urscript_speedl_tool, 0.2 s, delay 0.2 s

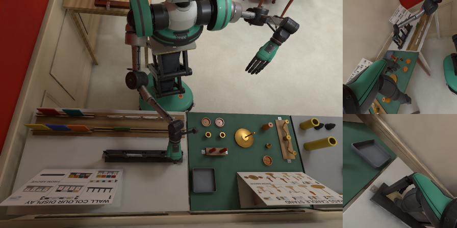R 124 1032 140, -5 100 -6, 10 -5 -99, 16, tips 15 29 124, 24 60 125, 7 60 125, -10 42 57, -22 41 52. L 518 775 596, -1 100 0, 63 1 77, 90, tips 15 6 125, 21 -99 125, 4 -99 125, -12 -100 122, -28 -100 105. Base. Camera 1083, 10 93 35, 99 -10 0

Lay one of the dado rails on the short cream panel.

speedl(in_tool([-0.012, 0.008, -0.206, 0.00, 0.00, 0.00]), a=5) # right
rq_move(160) # right
set_thumb([0.000, 0.000, 0.000]) # right
set_index([0.000, 0.000, 0.000]) # right
set_middle([0.000, 0.000, 0.000]) # right
set_ring([0.000, 0.000, 0.000]) # right
set_little([0.000, 0.000, 0.000]) # right
speedl(in_tool([0.000, 0.000, 0.000, 0.00, 0.00, 0.00]), a=5) # left
rq_move(16) # left
set_thumb([0.000, 0.000, 0.000]) # left
set_index([0.000, 0.000, 0.000]) # left
set_middle([0.000, 0.000, 0.000]) # left
set_ring([0.000, 0.000, 0.000]) # left
set_little([0.000, 0.000, 0.000]) # left
set_base([0.000, 0.000, 0.00])
